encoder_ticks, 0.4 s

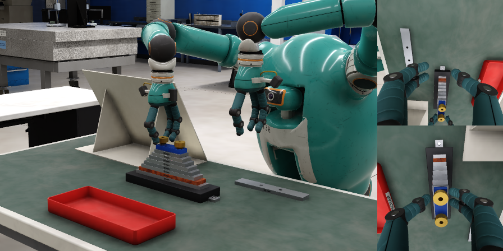R joints 116 42 -87 79 -73 85 48, 540 -58 138, -1 0 -100, -98 -20 1, 33, tips 0 -26 145, 12 24 147, -12 25 147. L joints 136 69 -109 103 -61 77 62, 475 192 200, 1 -1 -100, 98 18 1, 42, tips 0 30 146, 12 -29 147, -12 -29 147. Torso joints 448. Base. Camera 1454 1155 499, -62 -75 -21, -77 64 1
3371,2530,1056,2943,1212,3013,2594,33,0,-26,145,12,24,147,-12,25,147,3601,2828,805,3217,1354,2926,2758,42,0,30,146,12,-29,147,-12,-29,147,448,0,0,2048

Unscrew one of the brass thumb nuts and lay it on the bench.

3408,2538,998,2951,1253,2976,3205,33,0,-26,145,12,24,147,-12,25,147,3603,2829,806,3218,1354,2928,2759,42,0,30,146,12,-28,146,-12,-28,146,447,0,0,2048
